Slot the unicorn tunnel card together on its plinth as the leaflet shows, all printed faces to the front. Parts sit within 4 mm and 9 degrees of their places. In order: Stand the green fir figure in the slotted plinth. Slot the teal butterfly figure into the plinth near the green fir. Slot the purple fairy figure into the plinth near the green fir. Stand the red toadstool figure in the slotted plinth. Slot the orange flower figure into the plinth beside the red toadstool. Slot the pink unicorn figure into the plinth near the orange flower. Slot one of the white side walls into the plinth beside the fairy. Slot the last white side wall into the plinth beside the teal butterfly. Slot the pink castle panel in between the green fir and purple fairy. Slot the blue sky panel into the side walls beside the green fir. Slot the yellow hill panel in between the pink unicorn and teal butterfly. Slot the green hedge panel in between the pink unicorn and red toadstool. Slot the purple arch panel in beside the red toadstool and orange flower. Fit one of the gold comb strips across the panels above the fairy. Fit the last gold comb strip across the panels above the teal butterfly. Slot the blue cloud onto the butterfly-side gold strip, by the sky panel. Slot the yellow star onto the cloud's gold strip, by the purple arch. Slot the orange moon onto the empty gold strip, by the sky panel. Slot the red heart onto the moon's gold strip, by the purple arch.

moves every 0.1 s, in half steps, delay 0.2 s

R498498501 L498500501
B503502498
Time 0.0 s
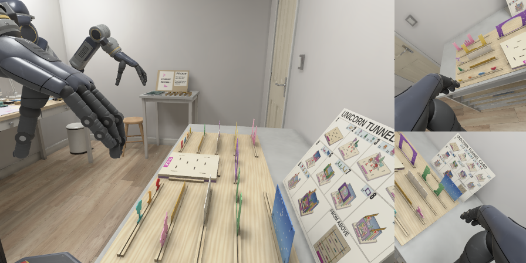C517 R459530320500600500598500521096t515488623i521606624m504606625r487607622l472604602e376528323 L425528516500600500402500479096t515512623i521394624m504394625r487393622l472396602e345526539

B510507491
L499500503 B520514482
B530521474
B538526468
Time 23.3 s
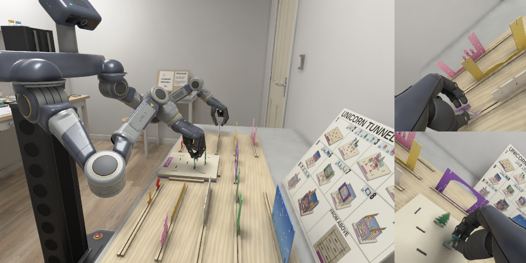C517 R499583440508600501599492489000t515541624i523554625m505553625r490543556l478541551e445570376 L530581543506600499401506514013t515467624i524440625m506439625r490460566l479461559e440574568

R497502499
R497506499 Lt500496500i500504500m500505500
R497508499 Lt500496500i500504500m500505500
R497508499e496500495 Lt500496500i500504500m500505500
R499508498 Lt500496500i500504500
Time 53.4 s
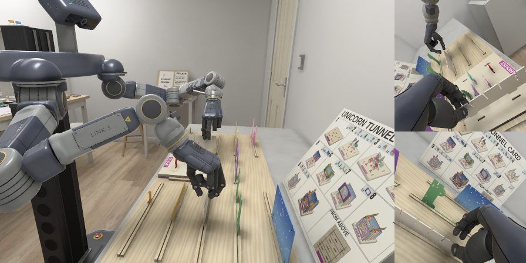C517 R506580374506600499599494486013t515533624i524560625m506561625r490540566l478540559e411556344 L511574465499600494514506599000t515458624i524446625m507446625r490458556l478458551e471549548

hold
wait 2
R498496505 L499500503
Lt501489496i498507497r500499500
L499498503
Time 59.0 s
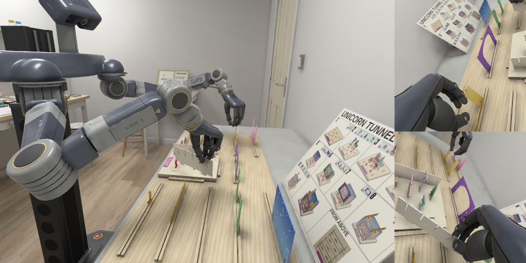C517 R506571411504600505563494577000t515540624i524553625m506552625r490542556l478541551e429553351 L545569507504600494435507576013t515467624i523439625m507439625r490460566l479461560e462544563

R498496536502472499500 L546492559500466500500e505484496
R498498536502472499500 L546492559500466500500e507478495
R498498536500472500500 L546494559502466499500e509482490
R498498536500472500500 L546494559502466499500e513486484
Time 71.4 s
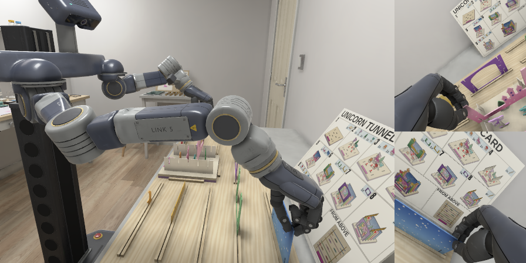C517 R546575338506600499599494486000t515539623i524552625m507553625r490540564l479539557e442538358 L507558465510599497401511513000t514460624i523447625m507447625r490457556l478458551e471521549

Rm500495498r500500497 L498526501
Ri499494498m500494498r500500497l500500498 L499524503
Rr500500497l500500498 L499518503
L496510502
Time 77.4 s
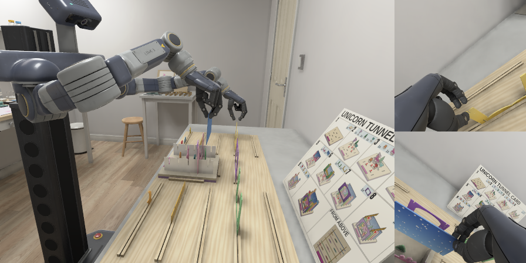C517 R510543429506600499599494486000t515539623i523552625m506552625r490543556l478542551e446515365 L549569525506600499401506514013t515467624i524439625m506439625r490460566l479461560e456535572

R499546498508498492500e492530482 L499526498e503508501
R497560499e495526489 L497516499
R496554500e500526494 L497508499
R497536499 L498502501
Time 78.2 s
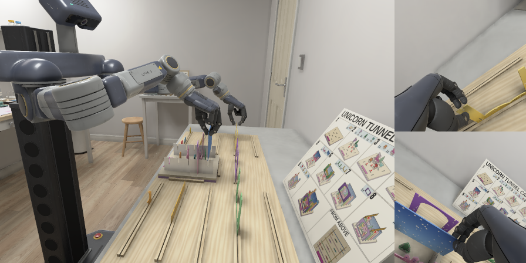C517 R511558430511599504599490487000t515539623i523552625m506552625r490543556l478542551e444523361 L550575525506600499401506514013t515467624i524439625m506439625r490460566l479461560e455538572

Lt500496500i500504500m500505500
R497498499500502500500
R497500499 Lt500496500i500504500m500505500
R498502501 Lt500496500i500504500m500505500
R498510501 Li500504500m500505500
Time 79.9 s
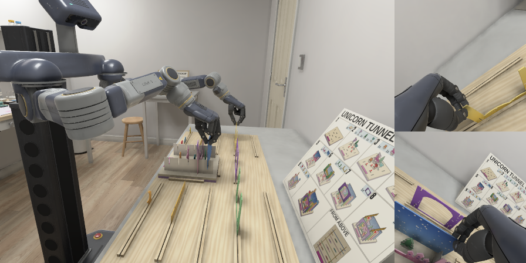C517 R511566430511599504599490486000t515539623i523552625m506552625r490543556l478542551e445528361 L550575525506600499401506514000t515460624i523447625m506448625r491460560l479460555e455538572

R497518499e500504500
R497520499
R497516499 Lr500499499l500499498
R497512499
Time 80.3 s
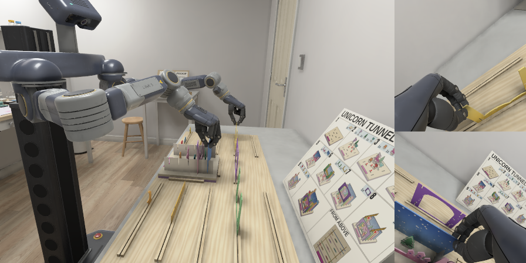C517 R511569430511599503598490486000t515539623i523552625m506552625r490543556l478542551e444529360 L550575525506600499401506514000t515460624i523447625m506448625r490459558l478459553e455538572

hold
Lr500499499
hold
hold
Rt500505498i500498499m500498499 L497484499
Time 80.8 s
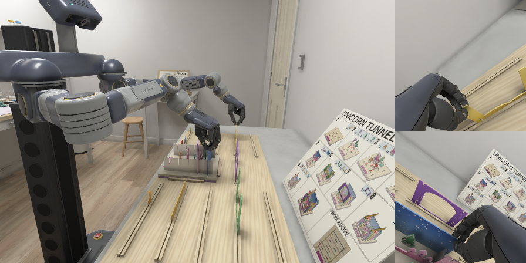C517 R511571430511599504598490486000t515539623i523552625m506552625r490543556l478542551e444530360 L550575525506600499401506514000t515460624i523447625m506448625r490458556l478458551e455538572

Rt500499500i500499500m500499500 L497468499
Rt500499500i500502500m500502500 L494454496
Rt500498500i500503500m500503500 L489446489
R496496500t500497500i500504500m500504500 L480438478
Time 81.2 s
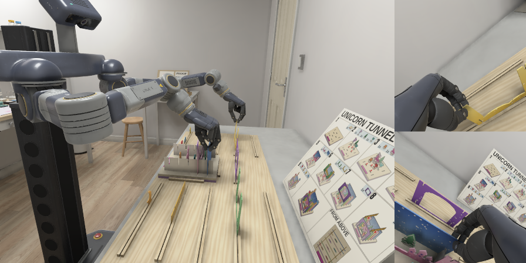C517 R511571430511599504598490486000t515538624i524553625m506553625r490543556l478542551e444530360 L549569525506600499401506514000t515460624i523447625m506448625r490458556l478458551e455535572

R494492500t500495500i500506500m500506500r500499502l500499501 L472436469e506458493
R494480500t500497500i500506500m500505500r500497503l501497503 L463440459
R496472500m500504500r500498506l500498505 L459446454
R499476498t501499501r500499504 L456452451
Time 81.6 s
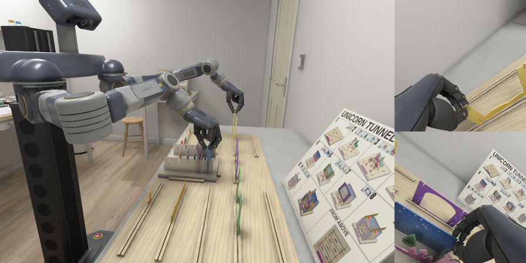C517 R510568430511599503598490486011t514533624i524560625m506560625r490540558l479539553e444529360 L543554517506600499401507514000t515460624i523447625m506448625r490458556l478458551e456527571

R500486494l500500502 L452458448
R504488479r500500502l501500502e489490489 L452462447
R506486458498500501500 L451464445e518494481
R513488434r500500502 L451466445
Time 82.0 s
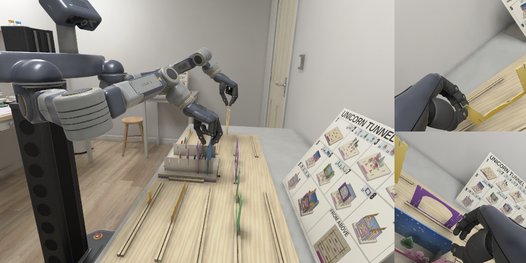C517 R511565426511599503599490486014t515532625i524561625m506561625r490540563l479539557e443527359 L533545506507600499401507514000t515460624i523447625m506448625r490458556l478458551e456521570

R518490414499500503500r500500502l500500502 L450472443e522498475
R519492405r500500502 L450472443t500490497m500506497r500499500e525500472
R519494405498500501500r500500502l500500502 L447478442e525494468
R520498407498500501500 L447480442e521480467
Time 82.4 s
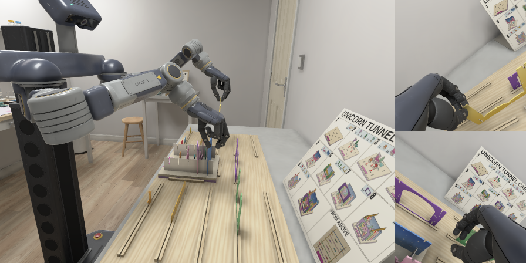C517 R514563410509600502599491486014t515532625i524561625m506561625r490540565l479539559e435528352 L523540495507600499401507514000t515460624i523447625m506448625r490458556l478458551e461521565

R520500407498500501500 L447482442e524486464
R521502406498500501500 L446486443e526490459
R521506406498502501500 L446492443e523486458
R520506407498502501500 L447498442e521480457
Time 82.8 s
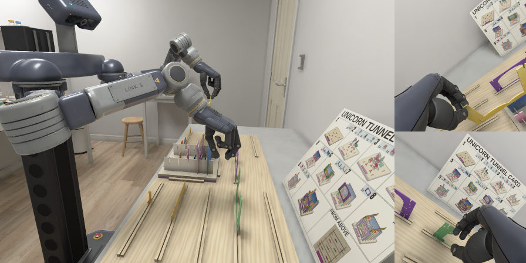C517 R519563389508600501599492487014t515532625i524561625m506561625r490540566l479539560e427531346 L512536482506600499401507514000t515460624i523447625m507448625r490457556l478458551e466517557

R518508408498500501500 L448504444e519482457
R517514412498500501500 L456514453
R517518421498500501500 L466522466
R511516450 L481522482
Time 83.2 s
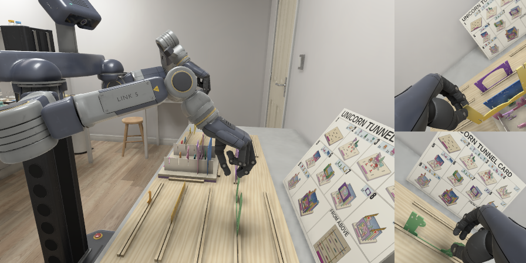C517 R524566368507600500599493486014t515532625i524561625m506561625r490540566l479539560e423534344 L501537469507600499401507514000t515460624i523447625m507448625r490457556l478458551e470514548

R503510481 L491518493
R499502498 L496516500
R498500501 L496514502
R499500503498500501500
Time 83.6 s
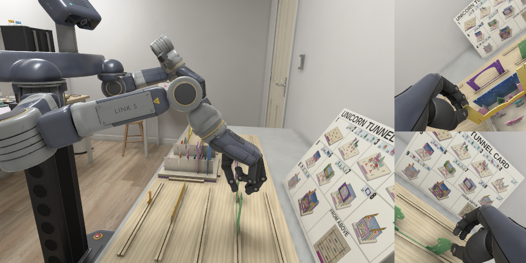C517 R526569361506600500599494486014t515532625i524561625m506561625r490540566l479539560e422536344 L498542466506600499401506514000t515460624i523447625m507448625r490457556l478458551e471515546

L499502503
L499500503
hold
hold
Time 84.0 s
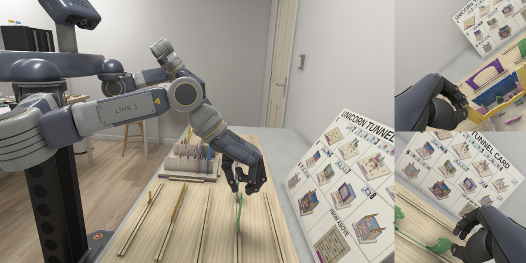C517 R526569361506600499599494486014t515532625i524561625m506561625r490540566l479539560e423536345 L498543466506600499401506514000t515460624i523447625m507448625r490457556l478458551e472516546

hold
R497498503
R498498505 L500498504
Re500492500
hold
L496500502
hold
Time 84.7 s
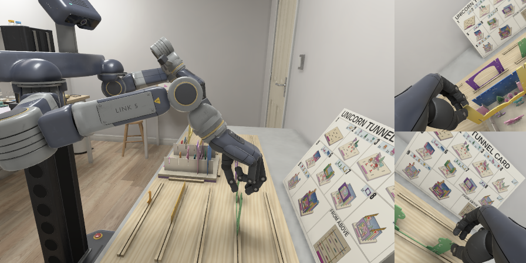C517 R526569362506600499599494486014t515532625i524561625m506561625r490540566l479539560e422535344 L499543467506600499401506514000t515460624i523447625m507448625r490457556l478458551e471516546

R498506501 L498506501498502496500
R499520503 L497516503494506492500
R499526503 L497534503494508492500
R499522503 L496554502496504495500e498534520
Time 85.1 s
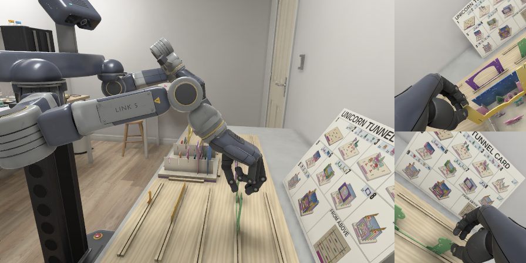C517 R526570362506600499599494486014t515532625i524561625m506561625r490540566l479539560e422536344 L499544466508600498402508515000t515460624i523447625m507448625r490457556l478458551e471518548

R498516501 L498558501e499528509
L498546501e499520509
L497528503e499514507
L497510503
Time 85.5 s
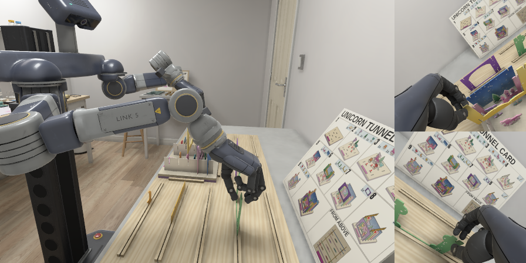C517 R526575362506600499599494486014t515532625i524561625m506561625r490540566l479539560e422538344 L499557466511599495402512518000t515460624i523447625m507448625r490457556l478458551e471524551

hold
hold
R499498503
Rt500506500i500496501m500496501 L498500501
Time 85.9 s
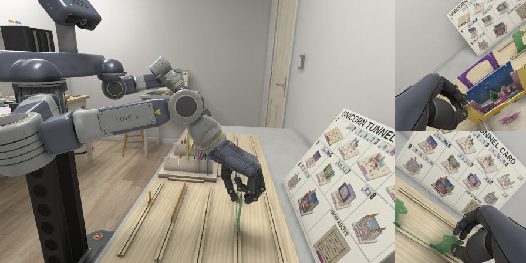C517 R526575362506600499599494486014t515532625i524561625m506561625r490540566l479539560e422538344 L498558467511599495402512518000t515460624i523447625m507448625r490457556l478458551e471525551

hold
Rt500506500i500494500m500495500 L498506501
Rt500505500i500493500m500494500 L498516501
Rt500505500i500494500m500494500 L499524503
Rt500502499i500497498m500499499 L499528503
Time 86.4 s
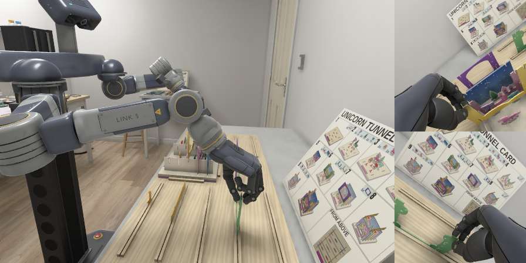C517 R526575362506600499599494486001t515539625i524555626m506555626r490540566l479539560e422538344 L498560466511599495402512518000t515460624i523447625m507448625r490457556l478458551e471526551

Rt500507497i499496498m500499498r500500499l500500499 L498524501
Rt501513495i498495497m500497497r500500497l501500497 L498516501
Rt501514495i498494497m500495497 L498508501
Ri498493497r500500497l501501497
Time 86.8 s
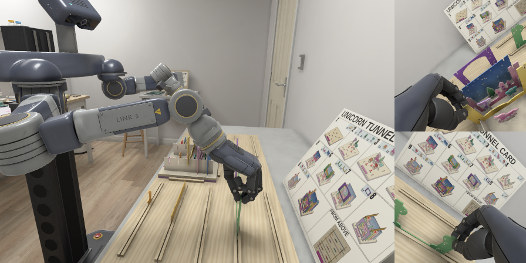C517 R526575362506600499599494486000t515540624i524553626m506554625r490540565l479539559e422538344 L499565466511599495402512518000t515460624i523447625m507448625r490457556l478458551e471529552

Rm499495498r500500497
Rr500500497l500500498
Rr500500497l500500498
L499504503
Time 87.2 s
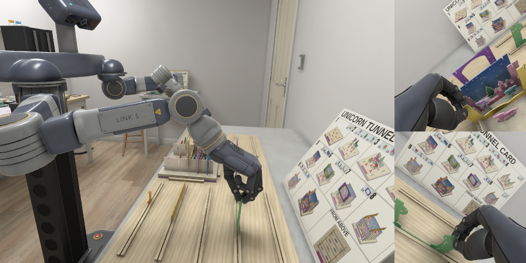C517 R526575362506600499599494486000t515541624i524554625m506554625r491540561l479540555e422538344 L499566466511599495402512518000t515460624i523447625m507448625r490457556l478458551e471530552

Rt502512496r500501497l500501498 L499510503
L496516502
L496518502
Rr499501499l500501498 L498518501
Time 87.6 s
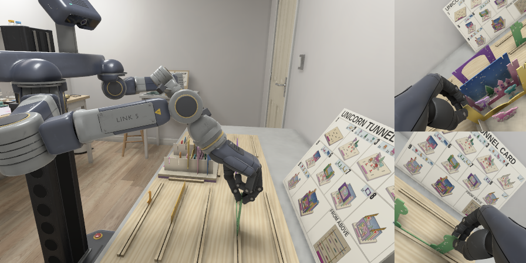C517 R526575362506600499599494486000t515541624i524554626m506554625r491541558l479540553e422538344 L499568466511599495402512518000t515460624i523447625m507448625r490457556l478458551e471531552

L499514503
L498508501e499496503
Rr500501499 Le500492500
hold
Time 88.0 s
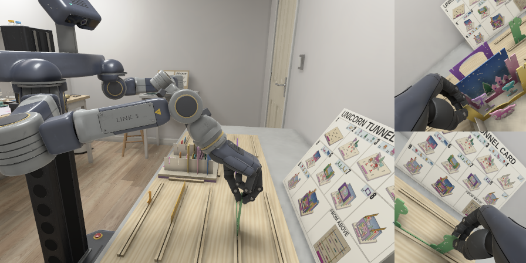C517 R526575362506600499599494486000t515541624i524554626m506554625r490542557l478541551e422538344 L499571466511599495402512518000t515460624i523447625m507448625r490457556l478458551e471532552

hold
hold
R498480501 Lt500495498i500502499m499503498
R496460502 Lt500501500i500501500m500501500
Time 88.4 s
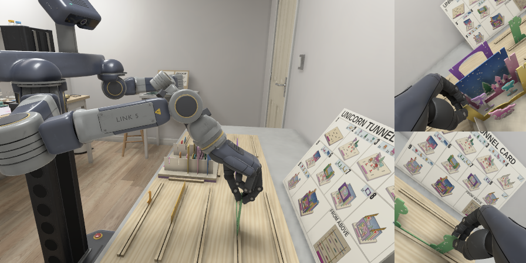C517 R526575362506600499599494486000t515541624i524554626m506554625r490542556l478541551e422538344 L498571466511599495402512518000t515460624i523447625m507448625r490457556l478458551e471532552

R496440506 Lt500501500i500498500m500498500
R493426514e508460503 Lt500502500i500497500m500497500e499502498
R483416527e503450503 L497498503t500503500i500496500m500496500
R474412541e504452505 L494492502t500506500i500495500m500493500r500501502l500501501
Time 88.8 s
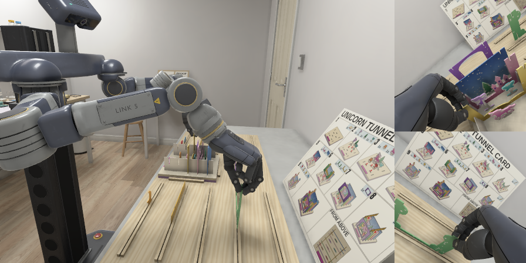C517 R526565362506600499599494486000t515541624i524554626m506554625r490542556l478541551e423532345 L499571466511599495402512518001t515462624i524446625m507447625r490457556l478458551e471532552

R467420555e502456506 L494480502t500504500i500496500r500502504l501503503
R460432571e508470508 L496470502i500497500r500501503l501502505
R455448578e512488508 L499476503r500501506l500501503
R452458583e519500509 L500488504l500500502
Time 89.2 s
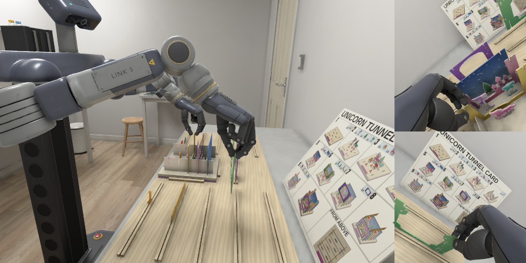C517 R520547373506600499599494486000t515541624i524554626m506554625r490542556l478541551e423523345 L498568467511599495402512518012t515467624i524441625m507440625r490459559l479461553e471530552

R450466588e528500514 L500494511r500501505l500499503
R448476589e526494515 L500498522501500502500r500500502
R447482592e529494518 L506508552r500500502l500500502
R447488592e535496522 L514518579501498502500l500500501
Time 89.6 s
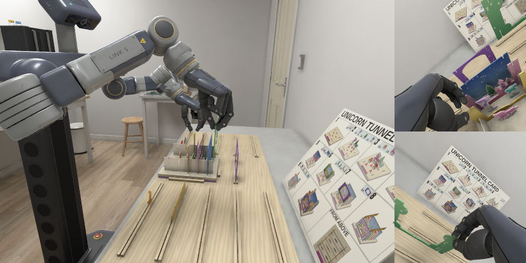C517 R508538393506600499599493486000t515541624i524554626m506554625r490542556l478541551e427522348 L498566469510599496402511518013t515467624i524440625m507439625r490460565l478460558e469529554

R448494593e543494530 L515528593502498504500l500500501
R447498592501502502500e542486532 L515536593502498504500
R447504592e541480535 L515540591503498501500l501501501
R448510589e540476539 L514542590503498501500
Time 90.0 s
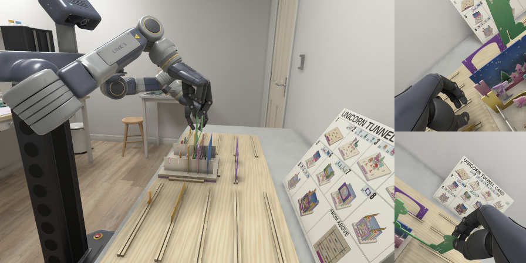C517 R498537411507600499599493486000t515541624i524554626m506554625r490542556l478541551e435520353 L501571486508600497402509517013t515467624i524440625m507439625r490460566l478460559e456536571

R452518581e539480540 L515546587501498502500
R458522570e530478535 L513548581502498504500
R474518541e515482520 L509544562
R488510514e504496505 L505534537503498501500
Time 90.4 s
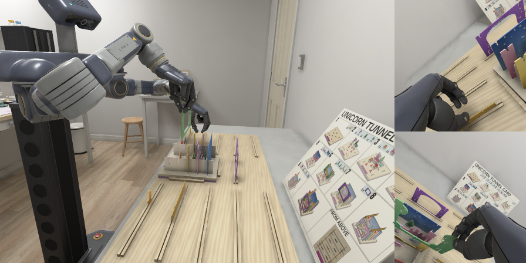C517 R486540432506600499599494485000t515541624i524554625m506554625r490542556l478541551e443514362 L505582508506600498401506515013t515467624i524440625m507439625r490460566l479461560e439543582

R496508500e501506497 L503520516
R498508496e499504498 L502508504
hold
hold
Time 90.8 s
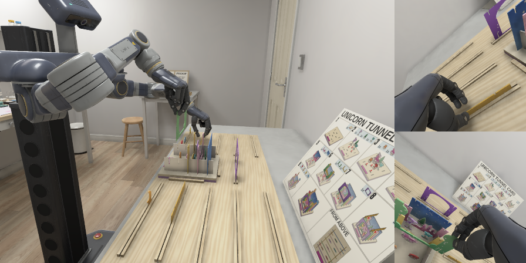C517 R485543434506600499599494485000t515541624i524554625m506554625r490542556l478541551e444514363 L506588513506600499401506515013t515467624i524440625m507439625r490460566l479461560e435546584

hold
Ri499494498m500494497r500501500
hold
R498500496 L497498497
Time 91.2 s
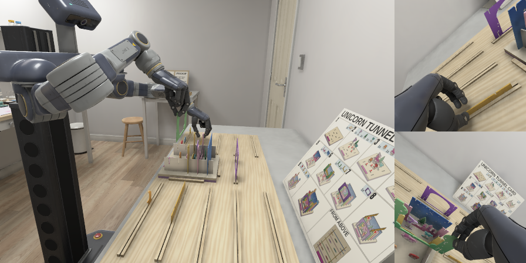C517 R485543434506600499599494485000t515542624i524554626m506554625r490542556l478541551e444514363 L506588513506600499401506514013t515467624i524440625m507439625r490460566l479461560e435546584

hold
L498498496
hold
hold
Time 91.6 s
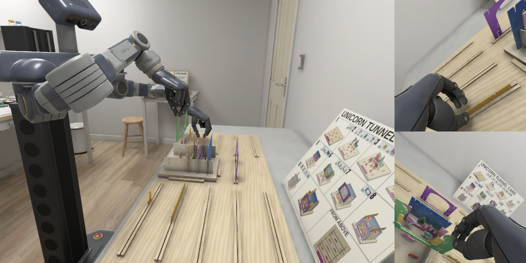C517 R485543433506600499599494485000t515542624i524554626m507554625r490543556l478541551e443514363 L506588512506600499401506515013t515467624i524440625m507439625r490460566l479461560e435546584

R497512499500498494500 L498512501
R496526500501498491500 L498524501
R496546500 L498524501
R497560499499500498500 L497518499
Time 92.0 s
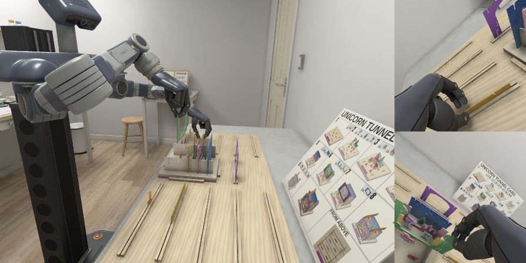C517 R485547433510600499599490486000t515542624i524554626m507554625r490543556l478541551e443516362 L506591513506600499401506515013t515467624i524440625m507439625r490460566l479461560e435547584

R497554499 L499508498
R497538499e500518494
R497518499e498506494
Re498500496
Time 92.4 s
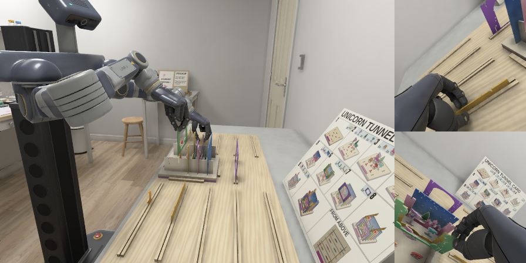C517 R485558433510600499599490486000t515542624i524554626m507554625r490543556l478541551e443521360 L506593513506600499401506514013t515467624i524440625m507439625r490460566l479461560e435549583

hold
hold
R498502501 Lt500497500i500503500m500504500
R498504501 Lt500496500m500505500
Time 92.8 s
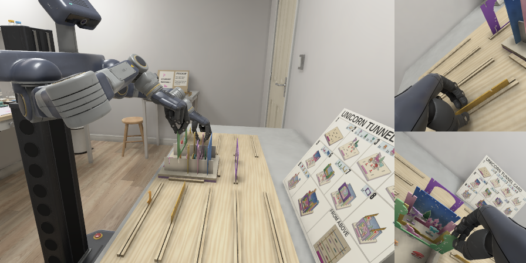C517 R485558433510599499599490486000t515542624i524554626m507554625r490543556l478541551e443521360 L506593513506600499401506514012t515467624i524440625m507439625r490460566l479461560e435549583

R497510499 Li500504500m500505500
R497518499502498499500 Lt500496500i500504500m500505500
R497526499 Li500504500m500505500
R497528499500500500500 Lt500497500i500504500m500504500
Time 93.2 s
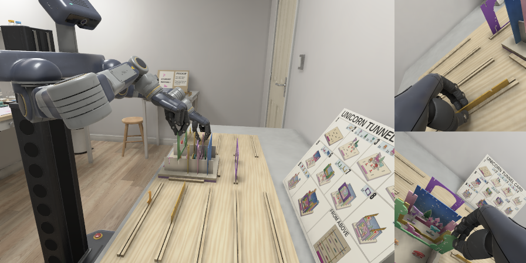C517 R485561433510599499599490487000t515542624i524554626m507554625r490543556l478541551e443523360 L506593513506600499401506514002t515462624i524445625m507446625r490460566l479461560e435549583

R497520499 Lt500501500i500504500m500501499
R498514501 Lt501496499i499501500m499503499r500500499
Lt501491497i499502499m499505498r500500497l500500498
Lt501487496i499503498m499506497
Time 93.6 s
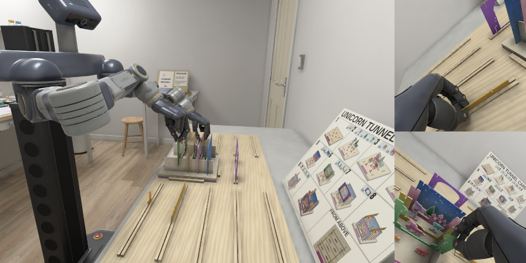C517 R485566433510600499599490487000t515542624i524554626m507554625r490543556l478541551e443526359 L506593513506600499401506514000t515462624i523447625m506448626r490460566l479461559e435549583

Li499504498r500500497l501500497
Lt501488496i499505498m499507496r500500497
R497500499 Ll501499497
R497506499 Lr499500497
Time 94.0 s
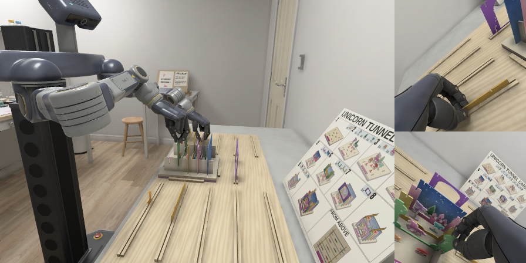C517 R485566433510600499599490487000t515542624i524554626m507554625r490543556l478541551e443526360 L506593513506600499401506515000t515460624i523447625m506448625r491460562l480461556e435549583

R497512499 Ll500500498
R497518499e498506496 Lr500500497l500500498
R497520499e497502499
R497516499e498506496
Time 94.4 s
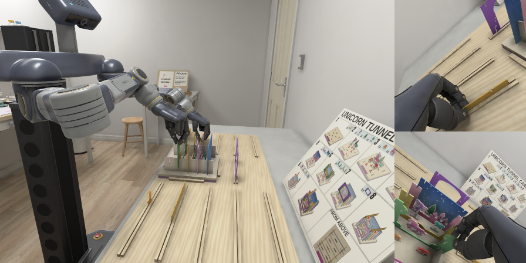C517 R485568433510600499599490487000t515542624i524554626m507554625r490543556l478541551e443527359 L506593513506600499401506515000t515460624i524447625m505448625r490460559l479460554e434549583

R498510501 Lr500499498l500499499
hold
R497502499
Lr499499499l500499499
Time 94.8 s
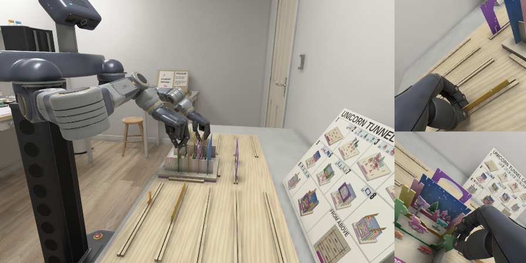C517 R485571433510600499599490487000t515542624i524554626m507554625r490543556l478541551e443528359 L506593513506600499401506515000t515460624i524447625m505448625r491459557l479460552e435549583

hold
Rt502509497i499495499m499495498
Rt501503499i500498499m500498499 Lt501489496r500498499
Rt500499500i500501500m500501500
Rt500498500i500502500m500502500
Rt500497500i500504500m500504500
